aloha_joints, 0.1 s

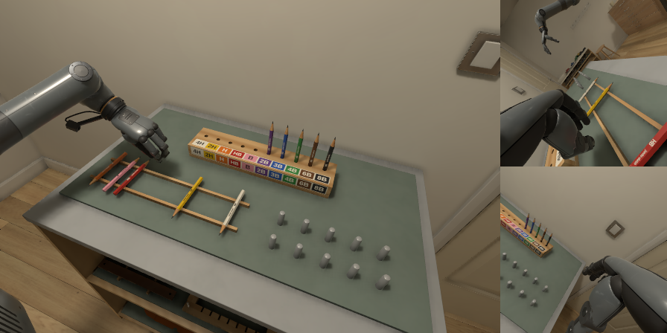R joints 51 92 -31 118 92 -66 22, 565 -279 332, 0 1 -100, 92 38 0, 96, tips 17 -13 122, 29 106 123, 6 107 125, -18 107 121. L joints -11 54 20 106 105 -82 -80, 451 400 89, 27 -19 -94, -19 95 -24, 20, tips 17 -28 124, 25 -65 125, 6 -66 125, -13 -40 66. Torso joints 643. Base. Camera 209 -131 562, 56 46 -69, 66 -75 4
[-0.187, 0.944, 0.348, 1.843, 1.831, -1.427, -1.404, 0.21, 0.017, -0.028, 0.124, 0.025, -0.065, 0.125, 0.006, -0.066, 0.125, -0.013, -0.040, 0.066, 0.888, 1.609, -0.546, 2.068, 1.604, -1.155, 0.382, 1.00, 0.017, -0.013, 0.122, 0.029, 0.106, 0.123, 0.006, 0.107, 0.125, -0.018, 0.107, 0.121, 0.643, 0.000, 0.000, 0.000]

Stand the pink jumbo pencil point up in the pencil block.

[-0.185, 1.007, 0.362, 1.682, 1.932, -1.597, -1.327, 0.21, 0.017, -0.028, 0.124, 0.025, -0.065, 0.125, 0.006, -0.066, 0.125, -0.013, -0.040, 0.067, 0.888, 1.608, -0.547, 2.067, 1.603, -1.156, 0.381, 1.00, 0.017, -0.013, 0.122, 0.029, 0.106, 0.124, 0.006, 0.107, 0.125, -0.018, 0.107, 0.121, 0.643, 0.000, 0.000, 0.000]
